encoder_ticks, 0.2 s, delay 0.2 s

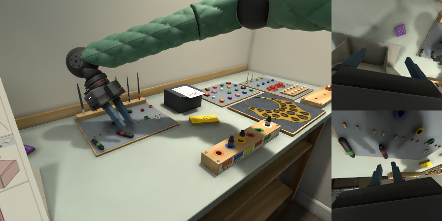R joints 93 14 -109 75 116 -105 29, 780 -9 63, -54 -30 -79, 49 -87 -1, 26. L joints 91 53 -83 97 91 -98 45, 818 334 236, 0 0 -100, 0 -100 0, 110. Torso joints 617. Base. Camera 297 182 349, 73 -52 -45, -58 -81 -1
3103,2211,807,2902,3366,849,2382,26,3088,2647,1109,3152,3089,931,2555,110,617,0,0,2048

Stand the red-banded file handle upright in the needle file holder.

3098,2188,804,2876,3333,851,2340,26,3090,2647,1110,3152,3089,929,2555,110,616,0,0,2048
